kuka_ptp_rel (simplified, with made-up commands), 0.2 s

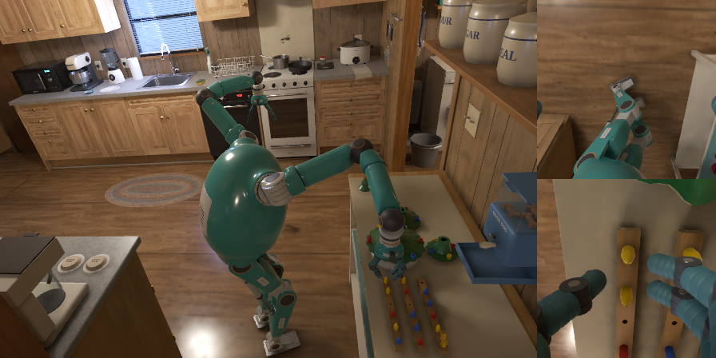R joints 126 33 117 108 75 70 93, 309 -567 72, 0 0 -100, 94 -35 0, 30, tips 0 -24 145, 12 24 146, -12 23 147. L joints 76 146 -54 111 -52 93 -32, 237 525 270, 0 0 -100, 89 -46 0, 126, tips 0 75 145, 12 -74 147, -12 -74 147. Torso joints 434. Base. Camera -233 -1244 1000, 22 82 -53, 94 -32 -12

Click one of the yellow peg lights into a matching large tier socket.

R: PTP_REL {A1 -0.35, A2 0.10, A3 0.43, A4 -0.02, A5 0.40, A6 -0.28, A7 -0.17}
R: GRIP(28.7)
R: SET_thumb({thumb_x 0.0, thumb_y 2.2, thumb_z 0.0})
R: SET_index({index_x 0.0, index_y -1.4, index_z 0.0})
R: SET_middle({middle_x 0.0, middle_y -2.2, middle_z 0.0})
